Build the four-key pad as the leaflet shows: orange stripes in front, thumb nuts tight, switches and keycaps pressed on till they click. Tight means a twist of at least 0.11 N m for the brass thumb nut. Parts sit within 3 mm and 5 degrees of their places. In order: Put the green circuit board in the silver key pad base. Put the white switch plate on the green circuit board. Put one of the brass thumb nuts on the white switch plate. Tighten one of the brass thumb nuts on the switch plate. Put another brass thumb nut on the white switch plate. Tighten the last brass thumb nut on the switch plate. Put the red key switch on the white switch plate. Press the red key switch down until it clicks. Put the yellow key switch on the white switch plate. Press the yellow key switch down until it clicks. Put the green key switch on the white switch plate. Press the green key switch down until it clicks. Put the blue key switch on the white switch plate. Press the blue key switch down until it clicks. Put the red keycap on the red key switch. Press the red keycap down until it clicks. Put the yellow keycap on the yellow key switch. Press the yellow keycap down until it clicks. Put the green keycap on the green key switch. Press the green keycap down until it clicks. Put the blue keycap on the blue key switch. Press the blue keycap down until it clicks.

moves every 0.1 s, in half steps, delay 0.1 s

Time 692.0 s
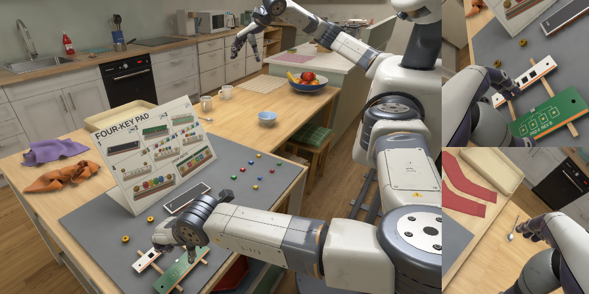C532 R524556516500600500417500556096t515488623i521606624m504606625r487607622l472604602e614541535 L470636349500600500577500437062t515491624i524415625m507414625r490460566l479461559e555565293

L502556498
L502554500
L502542500
L500530500
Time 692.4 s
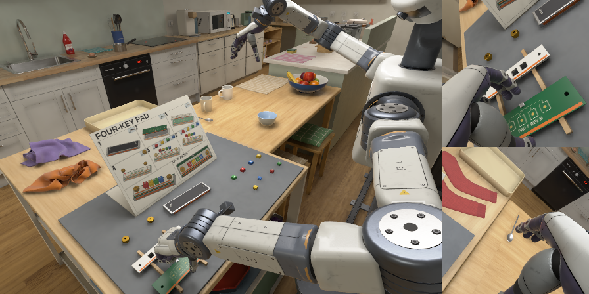C532 R524556516500600500417500556096t515488623i521606624m504606625r487607622l472604602e614541535 L470646348500600500577500437062t515491624i524415625m507414625r490460566l479461559e552565294

L500524500
L500518500
hold
hold
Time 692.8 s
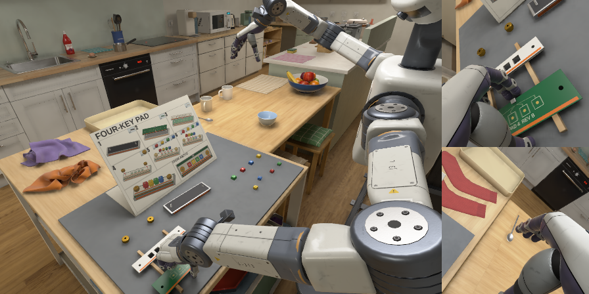C532 R524556516500600500417500556096t515488623i521606624m504606625r487607622l472604602e614541535 L470651348500600500577500437062t515491624i524415625m507415625r490460566l479461559e550565295

hold
L498498498
L498494498
Lm499500500
hold
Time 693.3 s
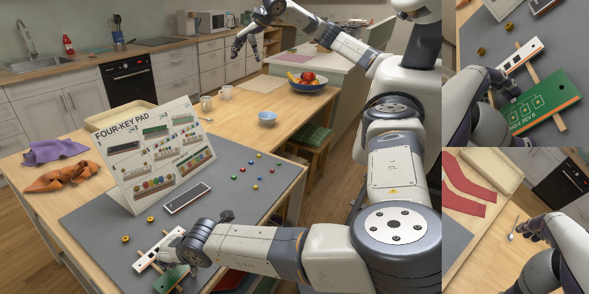C532 R524556516500600500417500556096t515488623i521606624m504606625r487607622l472604602e614541535 L470650348500600500577500437062t515492624i524415625m507415625r490460566l479461559e550565295

hold
Lt500495500i500505500m500505500
hold
Lt500495500i500505500m501505500
Lt500496500i500505500m500505500
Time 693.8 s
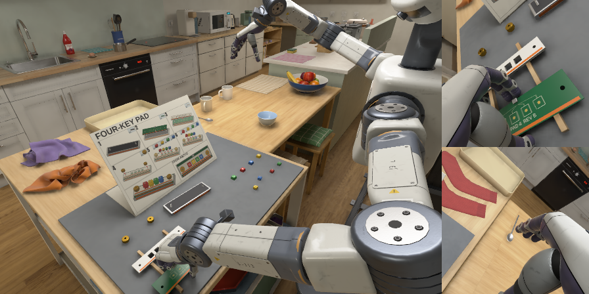C532 R524556516500600500417500556096t515488623i521606624m504606625r487607622l472604602e614541535 L470650348500600500577500437055t515488624i524418625m506418625r490460566l479461559e550565295

Lt500496500m500504500
Lt500498500i500501500m500501500r500500499l500500499
Lt500498500i500501500r500500498
Lt500497500m500501500r500500497l500500498
Li500502500
hold
